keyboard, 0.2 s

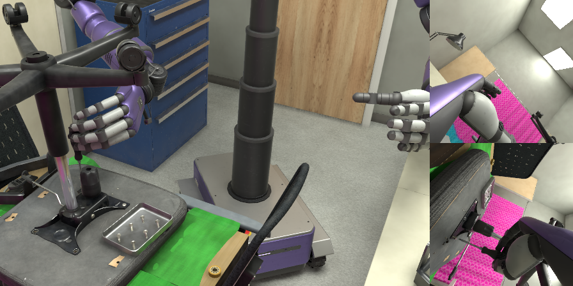R -368 692 1152, -86 19 -48, 46 -11 -88, 27, tips 26 55 217, 37 106 219, 8 110 219, -22 105 212, -48 107 191. L 424 525 1064, -99 -10 -11, -13 24 96, 168, tips 26 18 216, 37 -182 218, 7 -183 219, -22 -184 213, -49 -181 180. Camera 1605, 1 52 86, 100 -2 0

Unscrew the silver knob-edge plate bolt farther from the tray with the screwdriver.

R> f1 q2 x15 index 0 -1 -1
